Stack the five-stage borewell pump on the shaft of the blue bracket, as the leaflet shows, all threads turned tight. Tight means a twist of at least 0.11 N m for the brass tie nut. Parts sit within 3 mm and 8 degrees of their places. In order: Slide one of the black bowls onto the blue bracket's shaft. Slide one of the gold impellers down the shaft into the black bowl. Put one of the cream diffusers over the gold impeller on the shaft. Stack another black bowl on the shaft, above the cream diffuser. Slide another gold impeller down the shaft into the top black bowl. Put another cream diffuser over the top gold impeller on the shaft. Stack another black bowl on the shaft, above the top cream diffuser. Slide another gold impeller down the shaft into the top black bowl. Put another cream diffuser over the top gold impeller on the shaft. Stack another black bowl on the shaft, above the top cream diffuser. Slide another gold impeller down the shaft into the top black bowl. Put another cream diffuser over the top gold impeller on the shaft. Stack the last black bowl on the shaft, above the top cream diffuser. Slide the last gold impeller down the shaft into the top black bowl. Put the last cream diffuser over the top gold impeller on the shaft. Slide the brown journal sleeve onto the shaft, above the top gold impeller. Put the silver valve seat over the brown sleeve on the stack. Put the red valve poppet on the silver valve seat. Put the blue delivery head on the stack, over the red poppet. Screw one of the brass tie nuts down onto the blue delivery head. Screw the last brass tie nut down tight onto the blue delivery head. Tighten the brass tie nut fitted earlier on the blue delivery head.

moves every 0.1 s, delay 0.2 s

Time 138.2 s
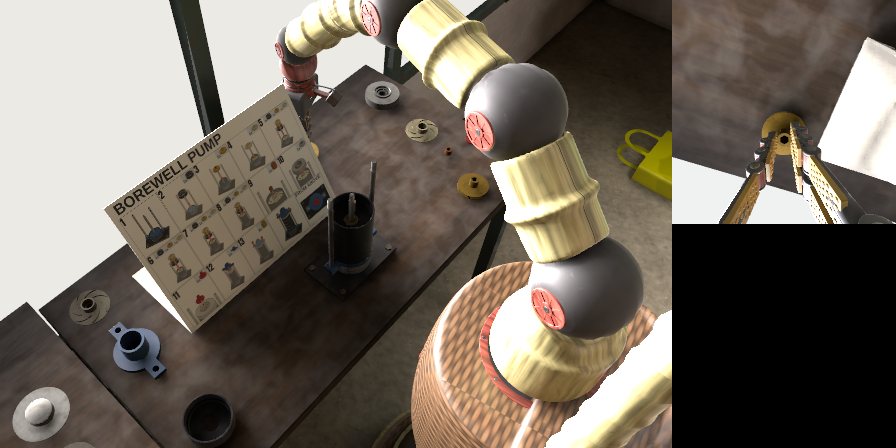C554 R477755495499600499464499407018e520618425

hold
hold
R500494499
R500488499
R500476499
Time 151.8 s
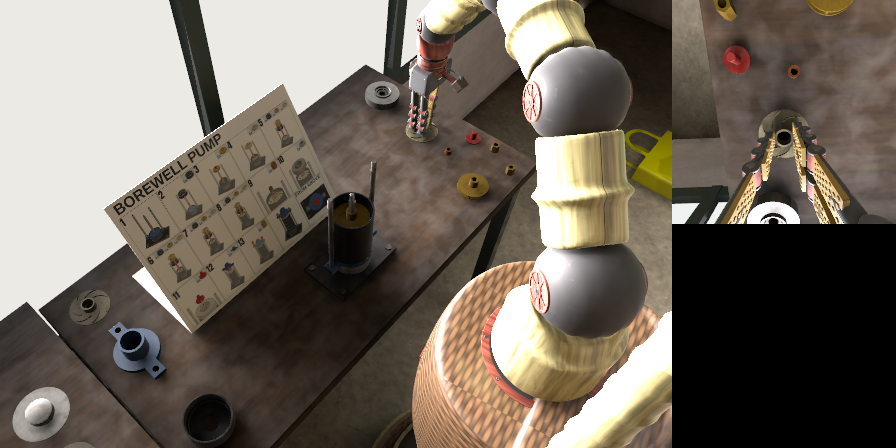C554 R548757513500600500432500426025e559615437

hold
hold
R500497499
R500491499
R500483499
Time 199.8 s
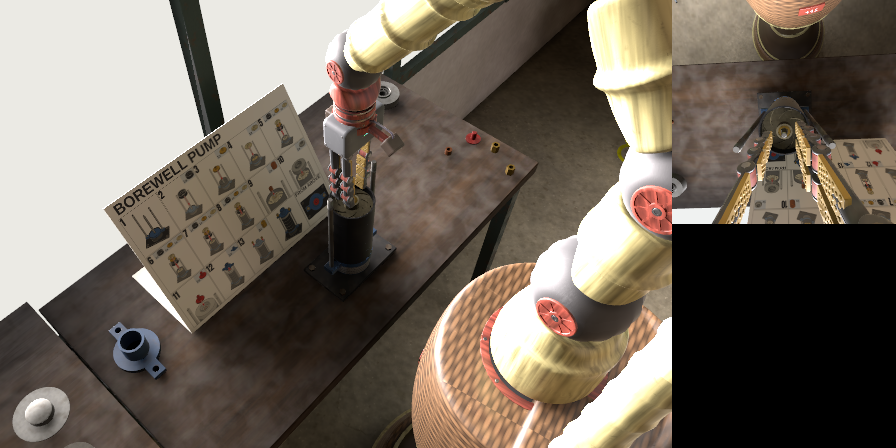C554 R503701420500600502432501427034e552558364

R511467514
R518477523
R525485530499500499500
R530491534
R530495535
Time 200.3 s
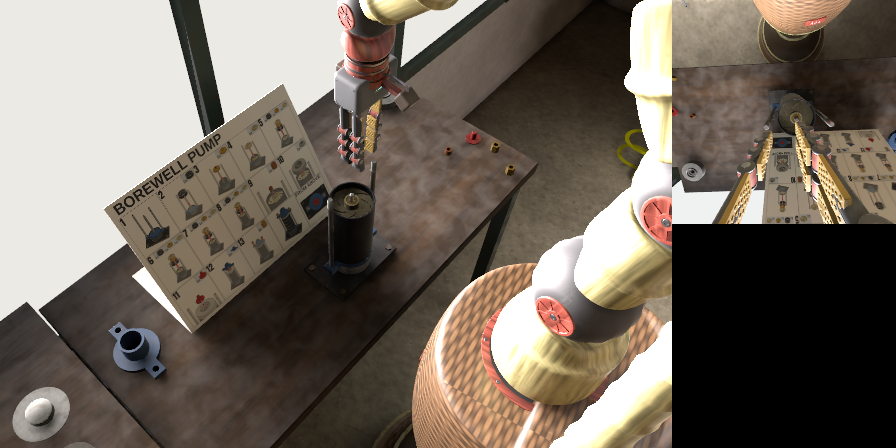C554 R508685426499600501432500427034e559554357

R529502534
R528511534
R528522534
R528531534
R529537533
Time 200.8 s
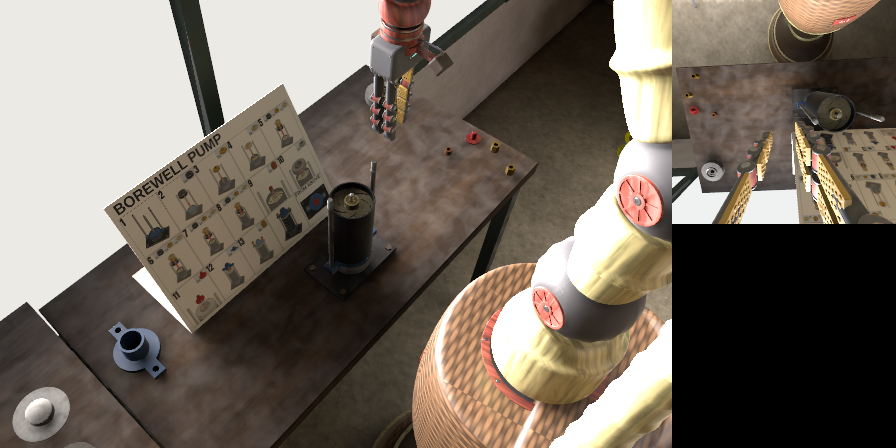C554 R522686444500600500432500427034e560555366

R528538533
R528538532501500500500
R528538532
R528538532
R527538533
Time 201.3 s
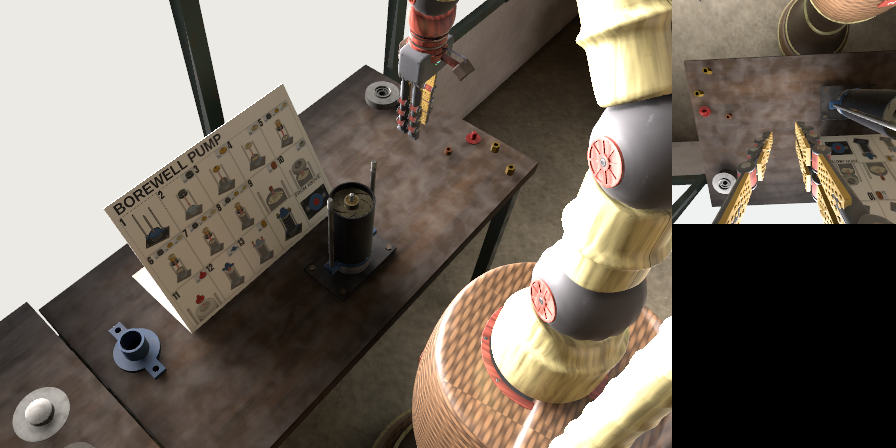C554 R536705461500600499432499427034e558564385

R527538532
R527538532
R527538532
R527537532
R525535529
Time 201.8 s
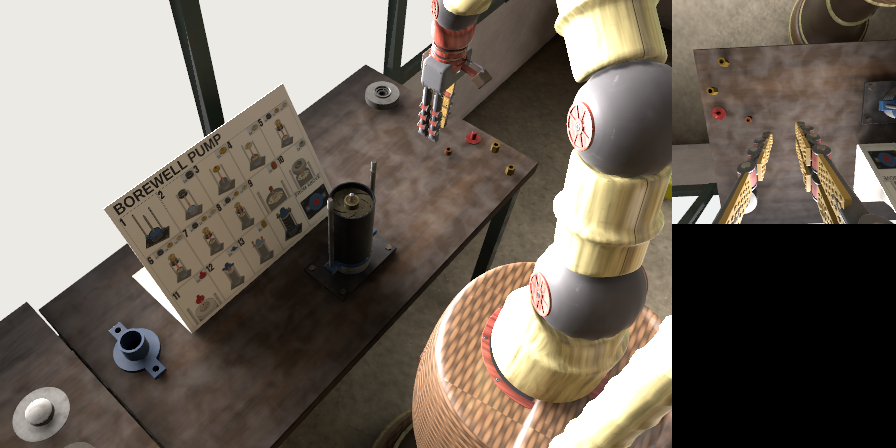C554 R549724479499600499432499427034e561577406

R522531526
R518527521
R514523516
R509518510
R505513504
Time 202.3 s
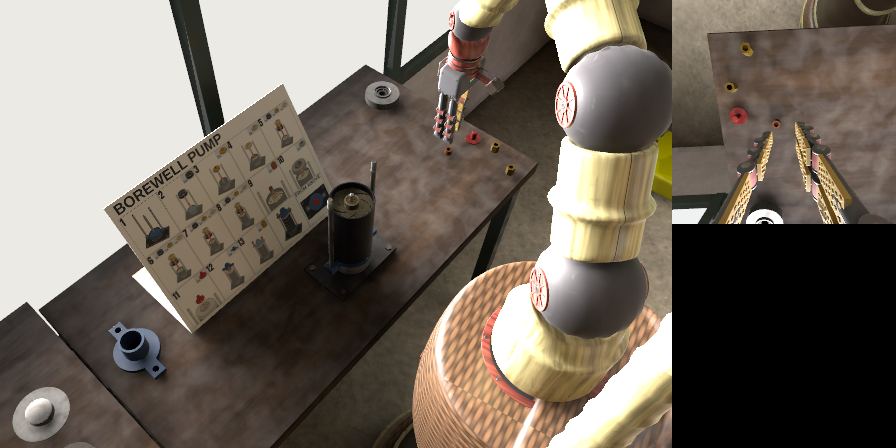C554 R561741493500600500432499427034e566592421

R502507501
R501503499500500500500
R500499499
hold
hold
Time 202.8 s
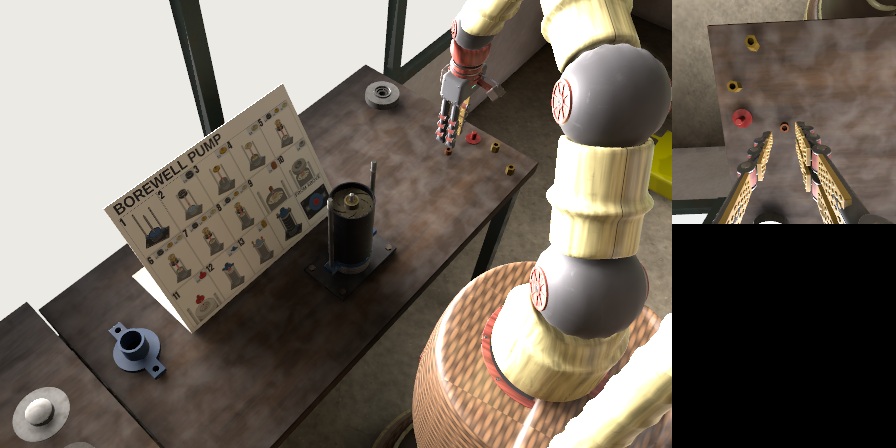C554 R562746495500600500432500427034e567597425

hold
hold
R499498498
hold
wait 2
R501505499
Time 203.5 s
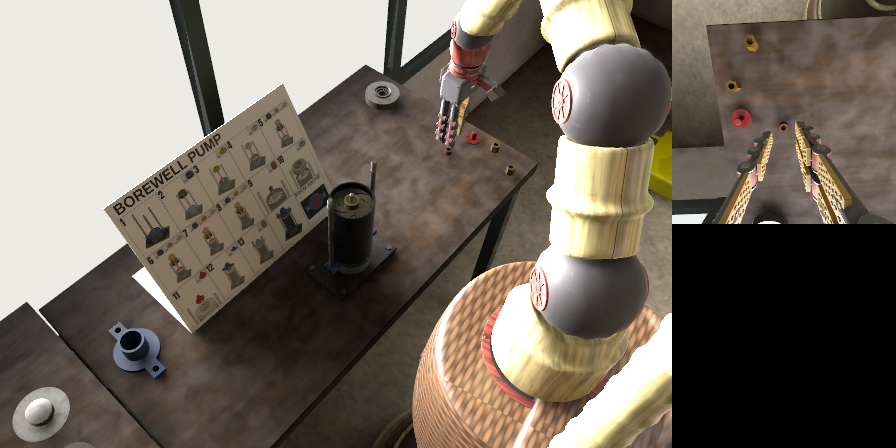C554 R562746495500600500432500427034e567597425

R501513499
R501521498
R501523499
R501519499
R500513499
hold
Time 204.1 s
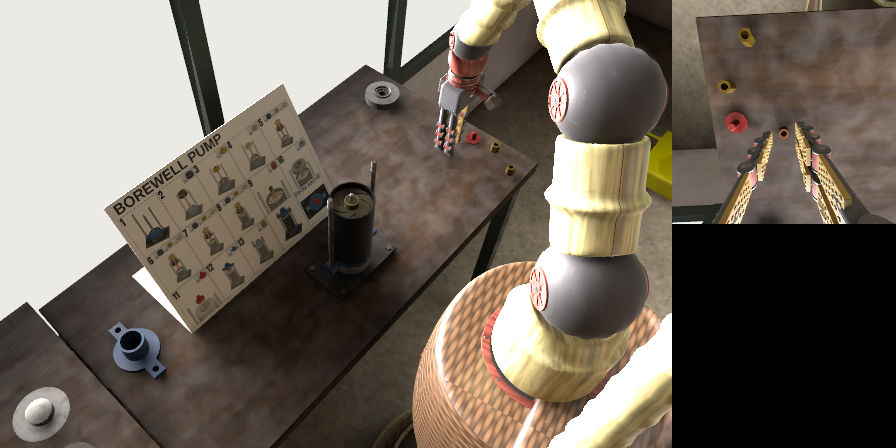C554 R562754494500600500432500427034e567603428

R500500498
hold
hold
hold
R500498499501500500466
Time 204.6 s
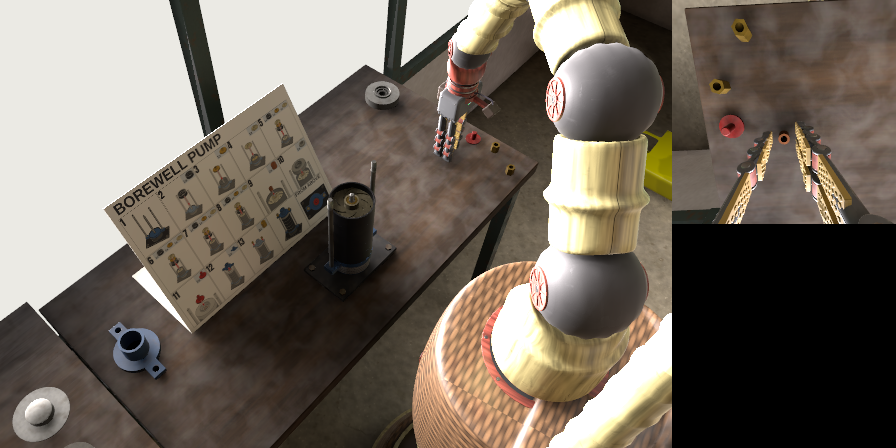C554 R562758494500600500432500427034e567605430

R500498499
hold
hold
hold
hold
hold
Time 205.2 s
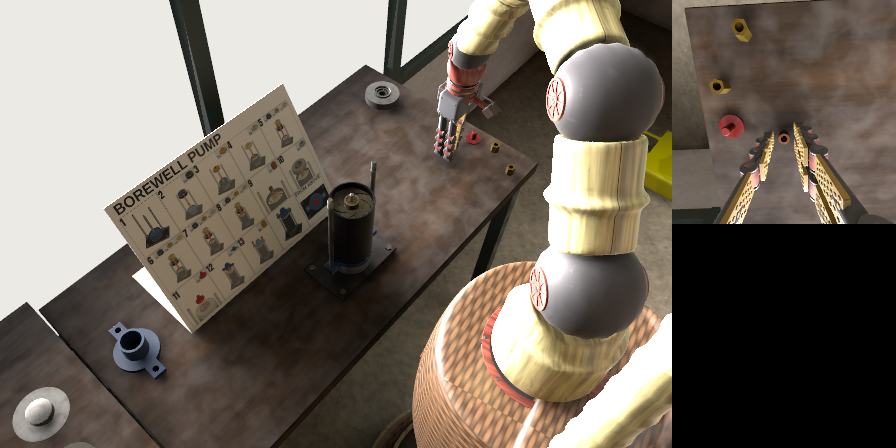C554 R562758495500600501432500427026e567605430

hold
hold
hold
hold
hold
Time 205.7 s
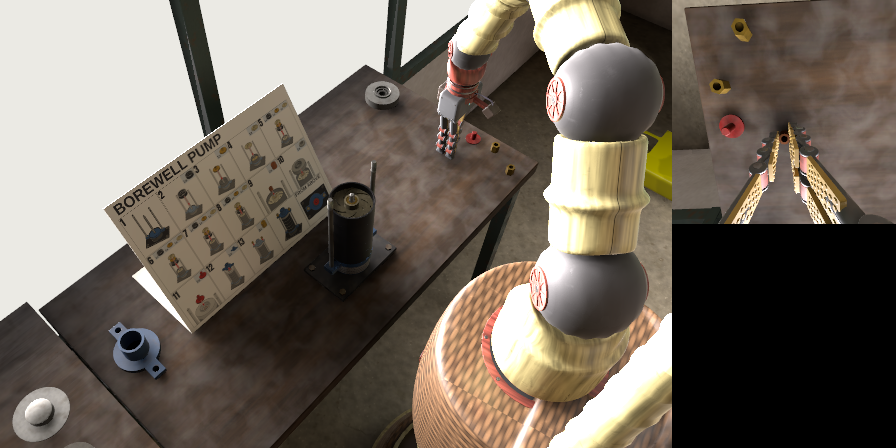C554 R562758495500600501432500427014e567605430

R500495499
R500489499
R500478498
R500466497
R497457495
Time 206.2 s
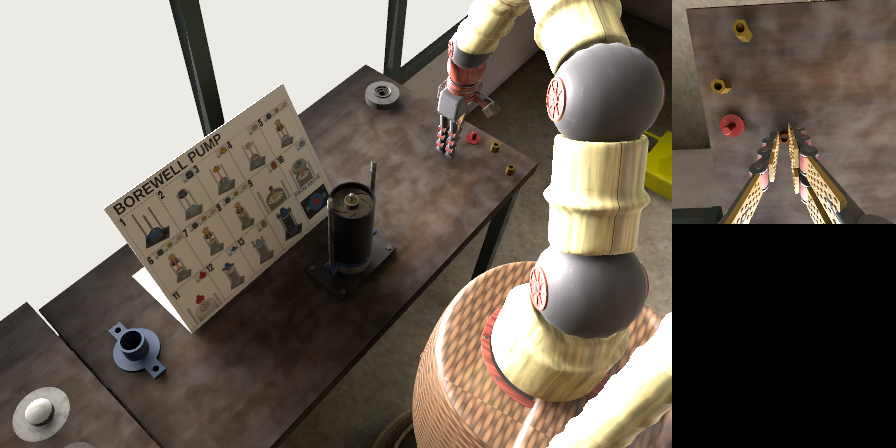C554 R562756495500600501432500427013e567604429

R493451491499500500500
R489450486
R486452481
R483457476
R480462473
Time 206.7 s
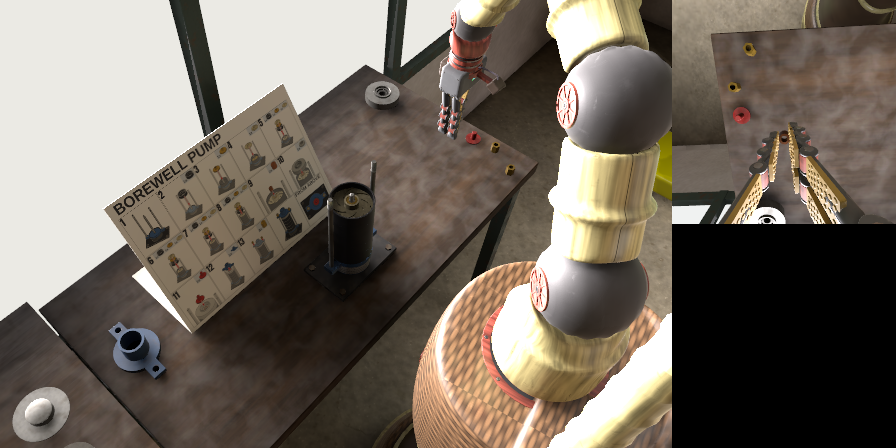C554 R560736492500600501432501427013e566589419

R476464470
R473465466
R472464463
R472465462
R471465462
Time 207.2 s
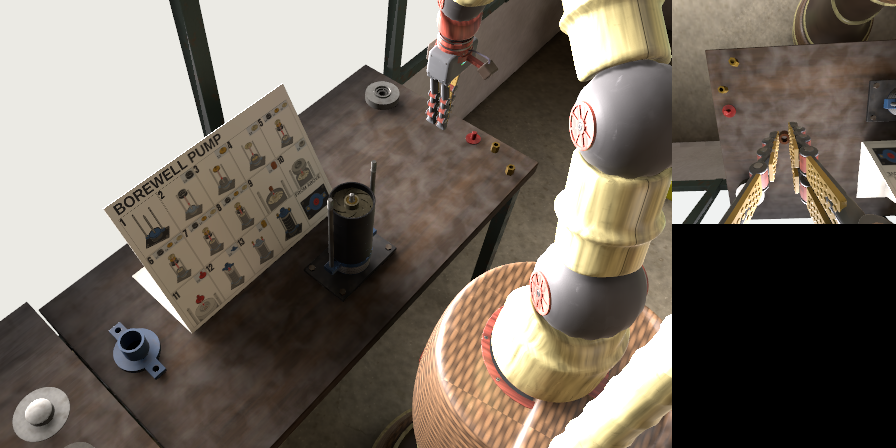C554 R549717478500600501432501427013e562574403

R471465463
R471465463
R471465463
R471466462
R471467463
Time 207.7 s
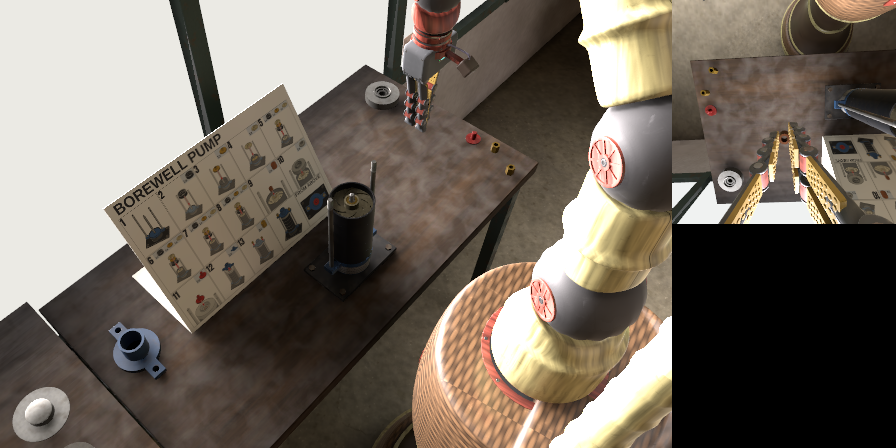C554 R535700460500600501432501427013e559562383

R473471465
R475476468
R477485470
R477494470
R475504468
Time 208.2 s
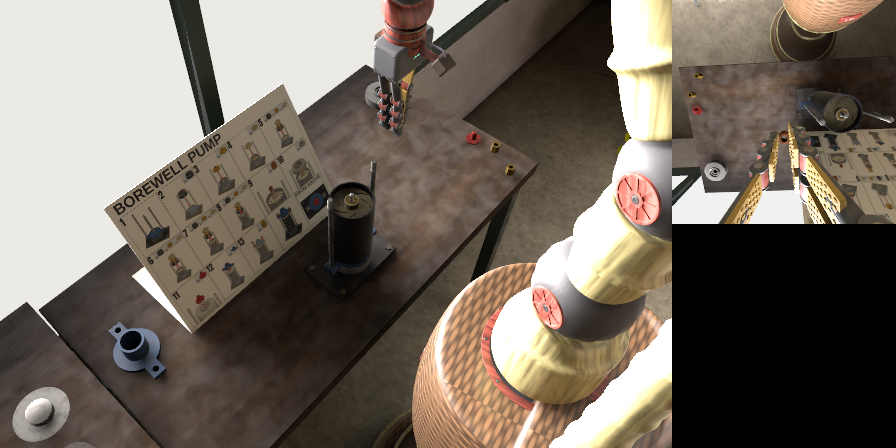C554 R522686444500600501432501427013e560555365

R472512464
R472519464
R476523468
R483524477
R490524486
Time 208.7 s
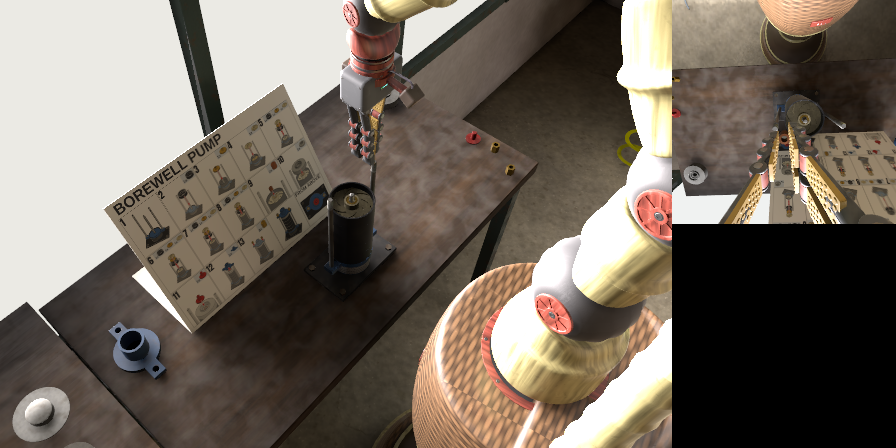C554 R508688426501600501432501427013e558555360

R496520494499500501500
R499514498
R501508499
hold
hold
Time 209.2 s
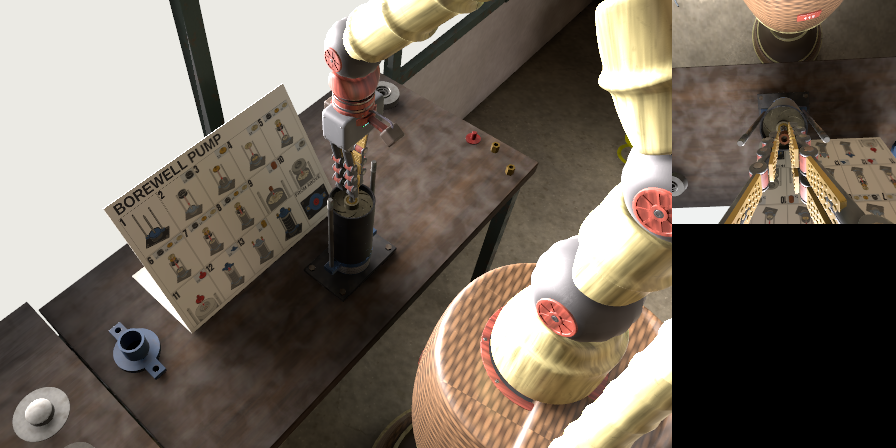C554 R503700419500600499432500427013e553557363

hold
hold
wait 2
R501499500
R502499501
hold
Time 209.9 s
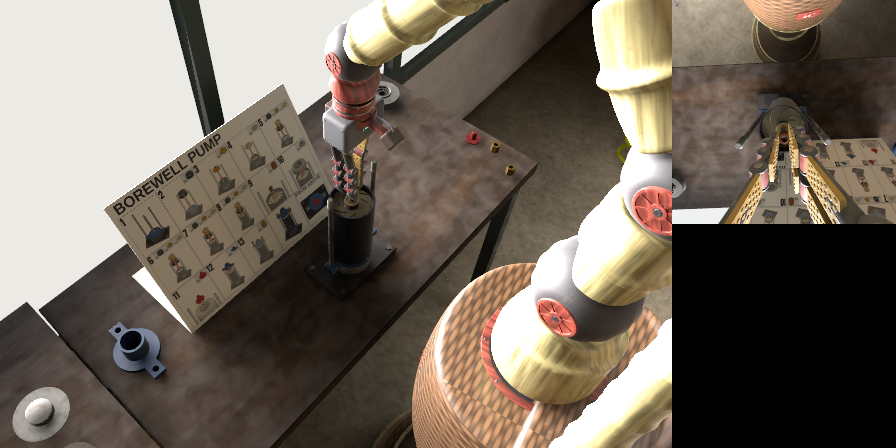C554 R503701419500600500432500427013e552558363

hold
hold
R501503499
R501508499
R501511500
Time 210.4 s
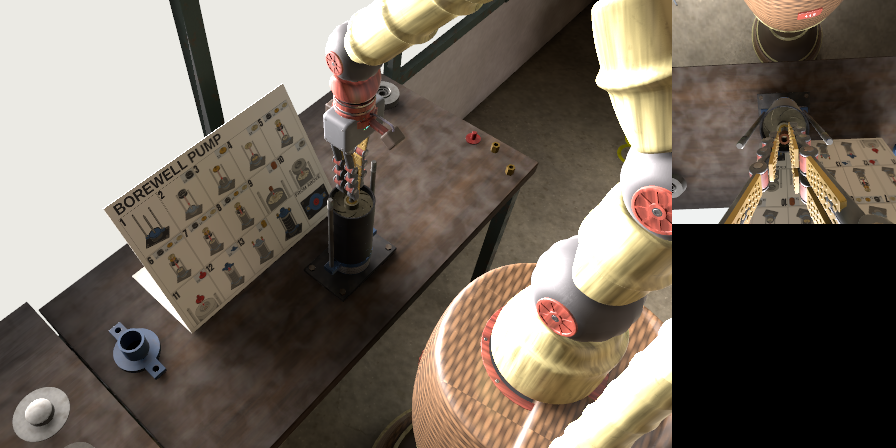C554 R503701420500600500432500427013e552558363

R500511500
R501509500
R501507499
R501503500
hold
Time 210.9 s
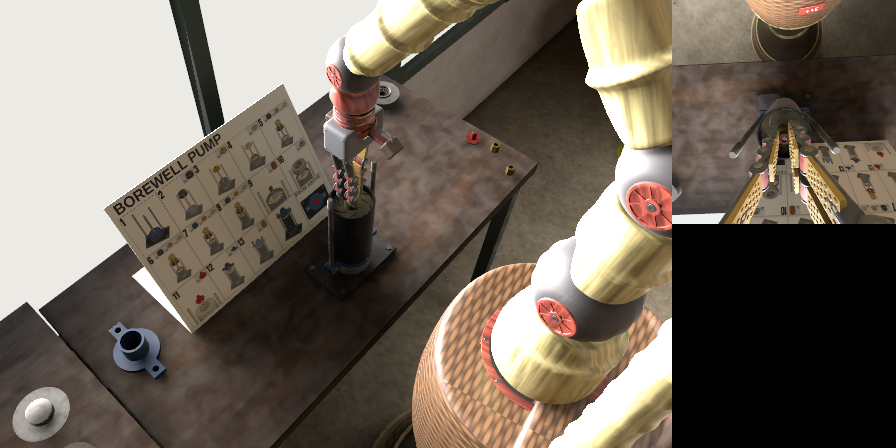C554 R503706420500600500432500427013e550560366

hold
R501500500500500500513
hold
hold
hold
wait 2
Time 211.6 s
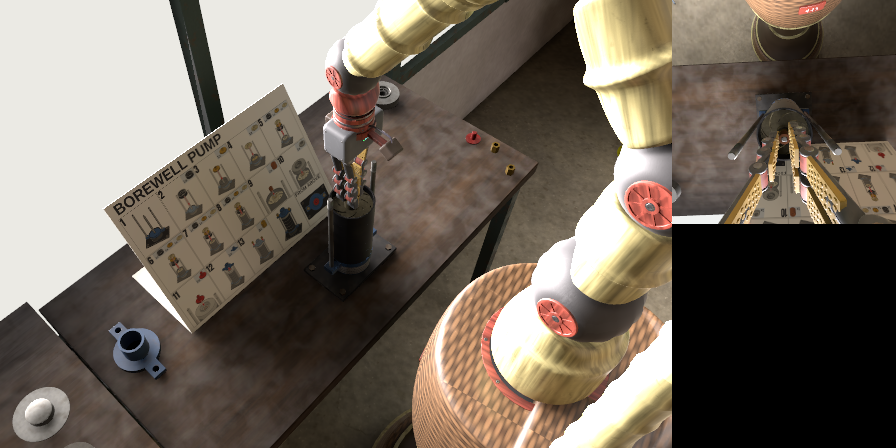C554 R503707420500600499432500427015e549560367

R501498499
hold
R501495499
R501490499
R501481500
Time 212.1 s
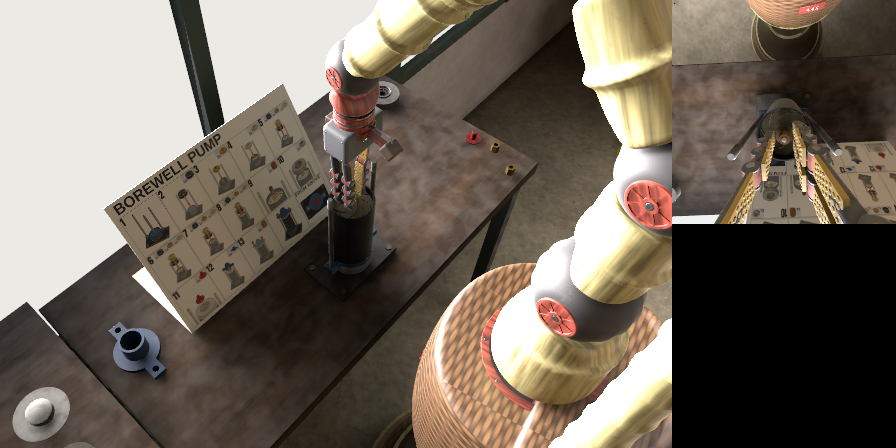C554 R503707420500600499432500427026e549560367

R501472500
R501469500
R501471499
R501478499500500500500
R501484500
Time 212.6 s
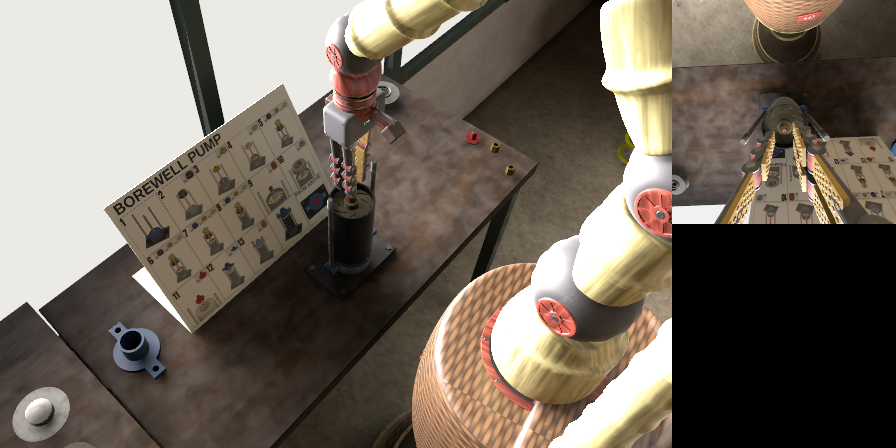C554 R503696420500600500432500427026e554557362

R501491500
hold
R501498500
hold
hold
